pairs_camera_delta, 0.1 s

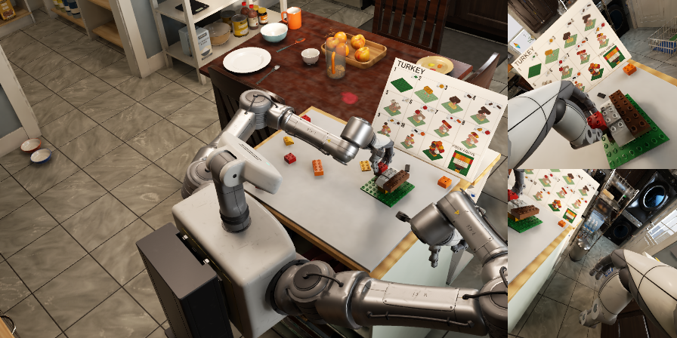R 500 218 1371, 11 73 67, 80 -47 38, 74, tips 11 6 134, 25 96 135, 7 96 135, -11 43 71. L 420 -12 1728, 11 72 68, -74 52 -43, 25, tips 15 -28 134, 25 -70 135, 7 -70 135, -11 -46 60. Base. Camera 1291, -11 -73 -67

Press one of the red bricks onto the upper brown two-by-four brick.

R: position x=+1 y=+0 z=+0 rotation rx=+0.0 ry=-0.1 rz=-0.1 grip=+1 thumb thumb_x=+0 thumb_y=+0 thumb_z=+0 index index_x=+0 index_y=+0 index_z=+0 middle middle_x=+0 middle_y=-1 middle_z=+0 ring ring_x=+0 ring_y=+0 ring_z=+0 | L: position x=+1 y=+6 z=+5 rotation rx=-0.1 ry=-0.1 rz=+0.1 grip=-14 thumb thumb_x=+3 thumb_y=-31 thumb_z=-11 index index_x=-2 index_y=+14 index_z=-5 middle middle_x=-1 middle_y=+14 middle_z=-6 ring ring_x=+0 ring_y=+1 ring_z=+0 | base forward=+0 left=+0 turn_left=+0.0
